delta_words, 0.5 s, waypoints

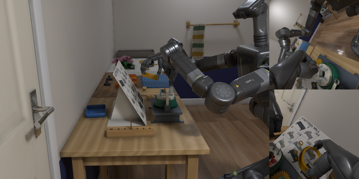R 86 292 1399, -29 94 -19, -89 -34 -31, 78, tips 15 2 124, 24 94 126, 6 94 125, -10 43 56, -22 42 51. L 178 313 1250, -17 96 21, -42 12 -90, 0, tips 16 -40 124, 17 -54 126, 7 -45 63, -10 -43 56, -22 -42 51. Base. Camera 498, -1 26 96, 100 2 0

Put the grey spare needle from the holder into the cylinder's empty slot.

R right 0 close 15t502542494i497477500m501478497r500499500l500500500 L down 7 tipaway 0t502488496i501511495m500501501r500501500l500500500
